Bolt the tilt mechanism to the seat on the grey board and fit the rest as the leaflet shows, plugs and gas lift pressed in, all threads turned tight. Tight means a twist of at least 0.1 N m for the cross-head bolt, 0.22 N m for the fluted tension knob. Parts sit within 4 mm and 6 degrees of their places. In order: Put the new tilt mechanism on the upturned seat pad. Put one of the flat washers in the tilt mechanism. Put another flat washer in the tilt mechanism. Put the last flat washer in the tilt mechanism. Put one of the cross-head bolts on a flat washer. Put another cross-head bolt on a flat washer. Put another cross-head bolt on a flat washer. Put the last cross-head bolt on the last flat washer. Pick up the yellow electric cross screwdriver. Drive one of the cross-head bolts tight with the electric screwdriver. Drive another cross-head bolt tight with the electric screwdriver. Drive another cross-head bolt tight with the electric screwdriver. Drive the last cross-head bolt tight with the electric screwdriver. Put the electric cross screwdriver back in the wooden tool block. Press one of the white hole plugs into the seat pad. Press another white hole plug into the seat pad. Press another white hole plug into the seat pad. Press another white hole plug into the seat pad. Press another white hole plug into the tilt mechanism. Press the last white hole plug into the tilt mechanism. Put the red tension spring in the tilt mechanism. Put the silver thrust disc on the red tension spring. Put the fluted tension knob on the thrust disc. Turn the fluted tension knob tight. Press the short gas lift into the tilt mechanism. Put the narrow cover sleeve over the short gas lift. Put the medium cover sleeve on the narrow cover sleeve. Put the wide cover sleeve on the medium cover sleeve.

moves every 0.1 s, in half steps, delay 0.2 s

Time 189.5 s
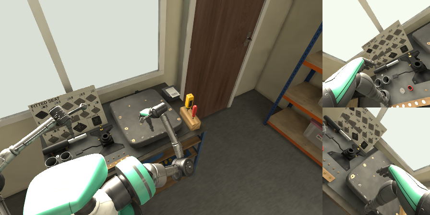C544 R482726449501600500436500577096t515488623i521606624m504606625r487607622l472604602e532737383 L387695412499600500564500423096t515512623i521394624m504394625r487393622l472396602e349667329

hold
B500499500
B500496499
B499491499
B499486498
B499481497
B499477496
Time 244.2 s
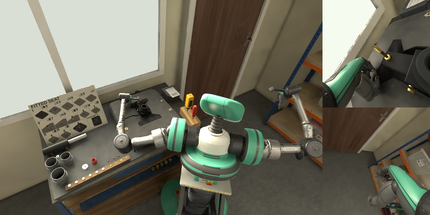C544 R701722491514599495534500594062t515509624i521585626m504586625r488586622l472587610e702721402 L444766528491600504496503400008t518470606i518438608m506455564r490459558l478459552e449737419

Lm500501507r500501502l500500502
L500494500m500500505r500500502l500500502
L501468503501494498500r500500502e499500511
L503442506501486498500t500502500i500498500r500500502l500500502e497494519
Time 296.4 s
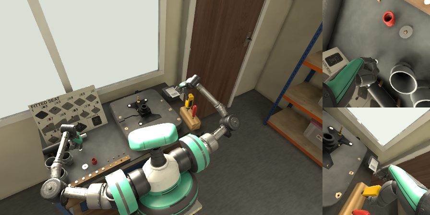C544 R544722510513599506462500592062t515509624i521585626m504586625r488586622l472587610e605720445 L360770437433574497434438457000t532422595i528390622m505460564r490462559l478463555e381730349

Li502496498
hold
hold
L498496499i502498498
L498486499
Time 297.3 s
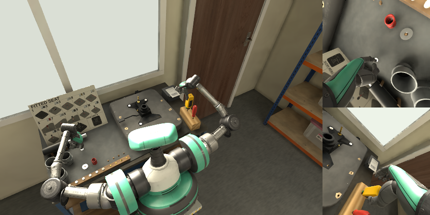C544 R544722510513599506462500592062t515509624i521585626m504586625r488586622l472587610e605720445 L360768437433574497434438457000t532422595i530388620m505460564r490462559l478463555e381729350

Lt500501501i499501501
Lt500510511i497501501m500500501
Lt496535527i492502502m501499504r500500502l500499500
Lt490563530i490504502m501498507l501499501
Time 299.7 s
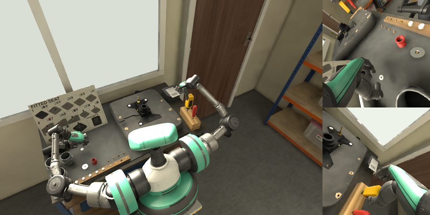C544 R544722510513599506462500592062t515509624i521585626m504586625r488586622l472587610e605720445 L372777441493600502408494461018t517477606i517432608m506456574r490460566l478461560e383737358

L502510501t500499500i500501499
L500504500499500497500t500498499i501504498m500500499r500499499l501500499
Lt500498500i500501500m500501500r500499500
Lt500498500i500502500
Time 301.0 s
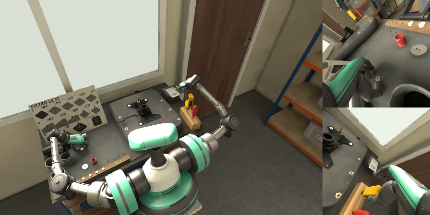C544 R544722510513599506462500592062t515509624i521585626m504586625r488586622l472587610e605720445 L373783441503600502408504461013t517473606i518434608m506457575r490460566l479461560e384739360

L500510500
L501508498
L500498500
L500498500t501500501
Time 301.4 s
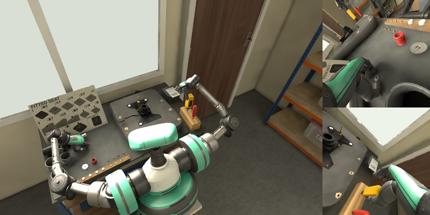C544 R544721510513599506462500592062t515509624i521585626m504586625r488586622l472587610e605720445 L373785442503600503408504461013t517473606i518434608m506457575r490460566l479461560e384739360

hold
hold
hold
hold
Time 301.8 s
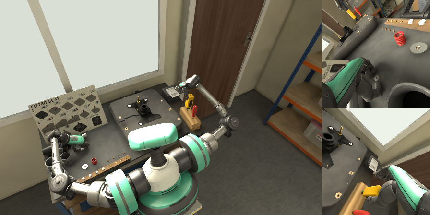C544 R544722510513599506462500592062t515509624i521585626m504586625r488586622l472587610e605720445 L373784442503600502408504462013t517473607i518434608m506457575r490460566l479461560e384739360

Lt500495500i500505500
hold
hold
Li500505500
Lt500499500i500505500
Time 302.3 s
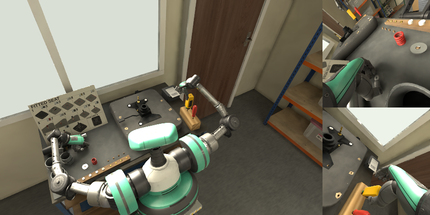C544 R544722510513599506462500592062t515509624i521585626m504586625r488586622l472587610e605720445 L373785442503600502408504462006t517469607i518438608m506457574r490460566l479461560e384739360

Lt500498500i500505500
Lt500501499i500501499
L500502500t501499498i501503498m500500498r500500499l500500499
Lt501497498m500500497r500500497l500500497
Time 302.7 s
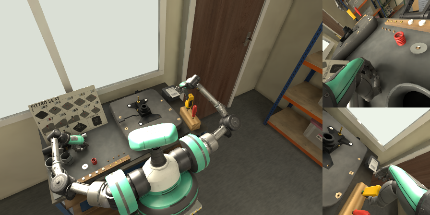C544 R544722510513599506462500592062t515509624i521585626m504586625r488586622l472587610e605720445 L373784442503600502408504462005t517468607i518441609m506457574r490460566l479461560e384739360

Li501504499m500500497l501500497
L501502498m500500497r500500497
Li500505498m500500497r500500497l501500497
Lm500500497
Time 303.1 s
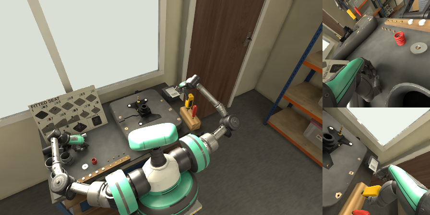C544 R544722510513599506462500592062t515509624i521585626m504586625r488586622l472587610e605720445 L373785442503600502408504462004t518468606i519441608m506457571r491460563l479461557e384739360

Lm500500497r499500497
Lm500500497r499500497l500499498
hold
Lm500499498r500499498
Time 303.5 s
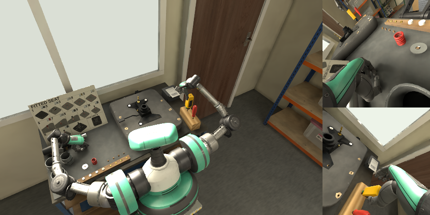C544 R544722510513599506462500592062t515509624i521585626m504586625r488586622l472587610e605720445 L373785441503600502408504462004t518468606i518440608m506456567r490460560l479461554e384739360

L500496500m500499498l500499499
L500486500
L502464501502498501500
L505438498502494501500t499497498r500499499
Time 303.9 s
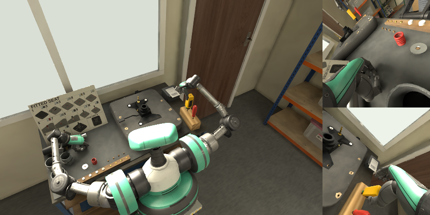C544 R544722510513599506462500592062t515509624i521585626m504586625r488586622l472587610e605720445 L373783442503600502408504462005t518468607i518441608m506455565r490459558l479459553e384739360

L509420496500492500500
L514410496498490499500
L521406495498488499500
L529406493500488500500e493468480
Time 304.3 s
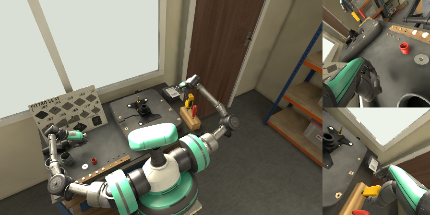C544 R544721510513599506462500592062t515509624i521585626m504586625r488586622l472587610e605720445 L375768441503600503410503456005t518468607i518441608m506455564r490458558l479459553e382735358

L542414491501488498500e493470476
L557426488501488498500
L562452486500490500500
L554484489
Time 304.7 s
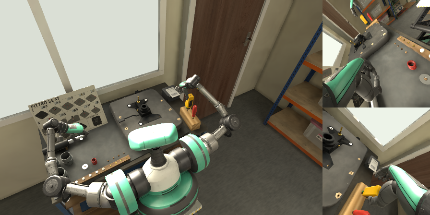C544 R544721510513599506462500592062t515509624i521585626m504586625r488586622l472587610e606720445 L384749439502600503414504448005t518468607i518441608m506455564r490458558l479459552e381729353

L538502493
L518506496499498497500
hold
hold
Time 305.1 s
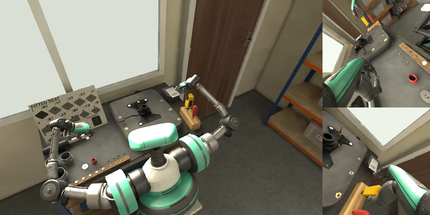C544 R544722510513599506462500592062t515509624i521585626m504586625r488586622l472587610e606720445 L392748437502600503416503446005t518468607i518441608m506455564r490458558l479459552e381729349

hold
B500498500
B500491500
B500481500
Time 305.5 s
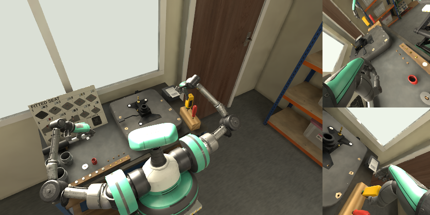C544 R544721510513599506462500592062t515509624i521585626m504586625r488586622l472587610e606720445 L392748437503600503416504446005t518468607i518441608m506455564r490458558l479459552e381729349

B500470500
L507496504 B500461500
B500453500
B501447500
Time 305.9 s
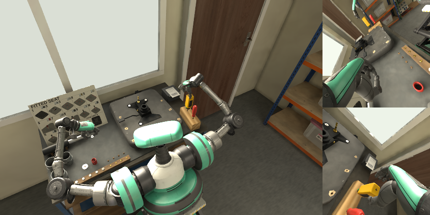C544 R554721516513599506462500592062t515509624i521585626m504586625r488586622l472587610e616720451 L402748443503600503416504446005t518468607i518441608m506455564r490458558l479459552e391729355

B501442501
B500439501
B500437500
B500438500
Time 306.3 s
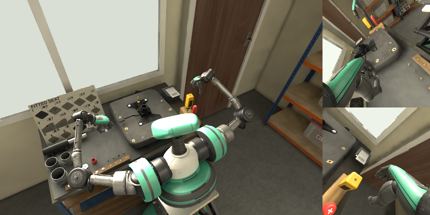C544 R575722530513599506462500592062t515509624i521585626m504586625r488586622l472587610e637720464 L423748456503600503416504445005t518468607i518441608m506455564r490458558l479459552e412729367

B501442500
B501447500
B500453500
B500460501
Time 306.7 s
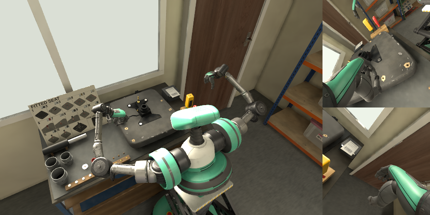C544 R598722543513599506462500592062t515509624i521585626m504586625r488586622l472587610e658720478 L446748470503600503416504445005t518468607i518441608m506455564r490458558l479459552e434729381

B500469500
B500479500
B500490500
hold
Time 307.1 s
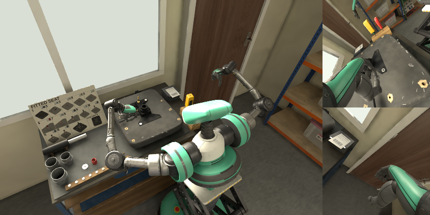C544 R610722550513599506462500592062t515509624i521585626m504586625r488586622l472587610e671720485 L458748477502600503416503445005t518468607i518441608m506455564r490458558l479459552e446729388

hold
hold
hold
hold
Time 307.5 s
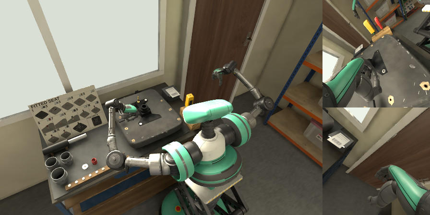C544 R609721550513599506462500592062t515509624i521585626m504586625r488586622l472587610e671720485 L457748477503600503416504445005t518468607i518441608m506455564r490458558l479459552e446729388

hold
hold
L516486509
L538474518
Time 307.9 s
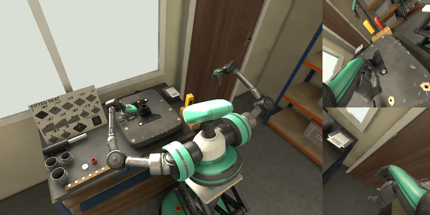C544 R609722550513599506462500592062t515509624i521585626m504586625r488586622l472587610e671720485 L458748477503600503416504445005t518468607i518441608m506455564r490458558l479459552e446729388

L562480532500498500500
L582494543500496500500
L589510546500496500500
L589520546500496500500e508504539
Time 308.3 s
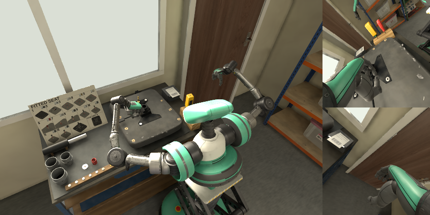C544 R610722550513599506462500592062t515509624i521585626m504586625r488586622l472587610e671720485 L470745483503600503417504444005t518468607i518441608m506455564r490458558l479459552e447729394

L587530545500496500500e509506537
L583536543503496499500e511510538
L580546542503496499500
L573550538
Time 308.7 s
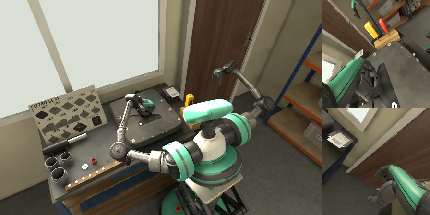C544 R609722550513599506462500592062t515509624i521585626m504586625r488586622l472587610e671720485 L491752494502600503419504442005t518468607i518441608m506455564r490458558l479459552e449731403

L555546528500498500500
L537536520
L518520508
L506506501
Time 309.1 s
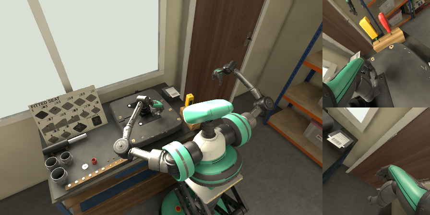C544 R609722550513599506462500592062t515509624i521585626m504586625r488586622l472587610e671720485 L501760500502600503420503441005t518468607i518441608m506455564r490458558l479459552e452734410

hold
hold
L499512502
L499524502
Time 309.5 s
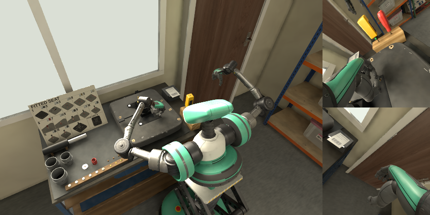C544 R609722550513599506462500592062t515509624i521585626m504586625r488586622l472587610e671720485 L502761500502600503420504441005t518468607i518441608m506455564r490458558l479459552e452735410

L500526500
L498518499
L498508499
hold
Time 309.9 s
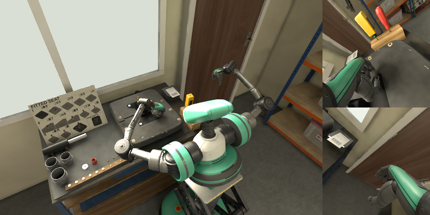C544 R609722550513599506462500592062t515509624i521585626m504586625r488586622l472587610e671720485 L502766500502600503420504441005t518468607i518441608m506455564r490458558l479459552e452737410

hold
Lt499498499i501504498
L501498498t500499499i500501499
Lt500501500i500499500
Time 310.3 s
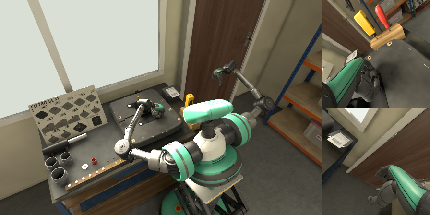C544 R609722550513599506462500592062t515509624i521585626m504586625r488586622l472587610e671720485 L502766500502600503420504441005t518468607i518441608m506455564r490458558l479459552e452737410

L500498500t500502500i500498500
Lt500503500i500498500
Lt500503500i499495500m500501503r500500502l500500502
Lt500501500m500500506r500502503l500501504
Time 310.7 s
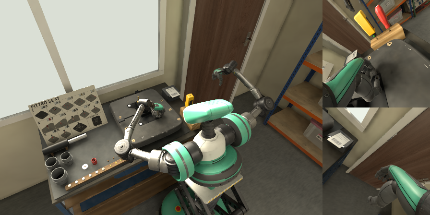C544 R609722550513599506462500592062t515509624i521585626m504586625r488586622l472587610e671720485 L502766500502600503420504441007t517470607i518439608m506455564r490458558l479459552e452737410

Lm500500506r500501506l500501503
L501494498m500500506
L498472495500498500500r500500504l500500502
L492448486500494500500m500500502
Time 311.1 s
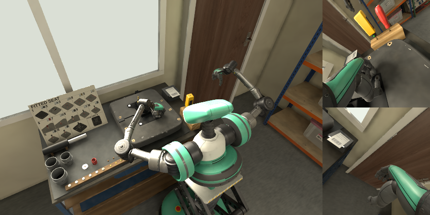C544 R609722550513599506462500592062t515509624i521585626m504586625r488586622l472587610e671720485 L502766500502600503420504441010t518471607i517435608m506456571r490460563l478460556e452737410

L475438463500488500500m500500502r500500502e482470463
L459442438500480500500l500500502e474470431
L448454424500476500500e474476410
L445468417500476500500
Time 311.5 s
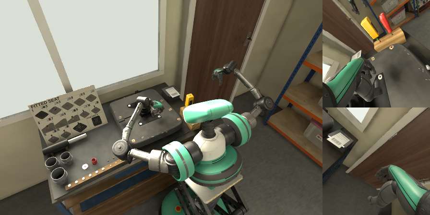C544 R609722550513599506462500592062t515509624i521585626m504586625r488586622l472587610e671720485 L496754493502600503425504433010t518471607i517435608m506456574r490460565l478460558e449732402

L444478415498476499500
L442486414498476499500l501501501
L441494413498476499500
L439500412498476499500
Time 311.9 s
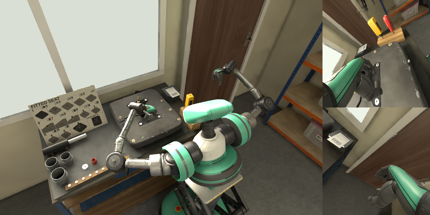C544 R609722550513599506462500592062t515509624i521585626m504586625r488586622l472587610e671720485 L484749475501600504439504421010t518471607i517435608m506457574r490459566l478461559e446728379

L441506413498476499500
L442510414500476500500
L442516414500476500500
L442522414497476501500e560466398
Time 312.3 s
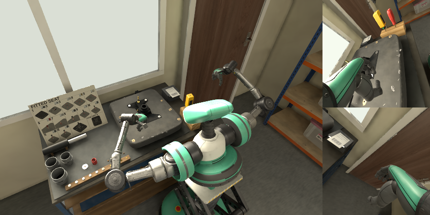C544 R609722550513599506462500592062t515509624i521585626m504586625r488586622l472587610e671720485 L471750456501600505455505411010t518471607i517435608m506457574r490460566l479461560e452723352

L443530416497476501500e565472410
L446536420500476500500e568476421
L448546424500476500500
L453558428498476499500
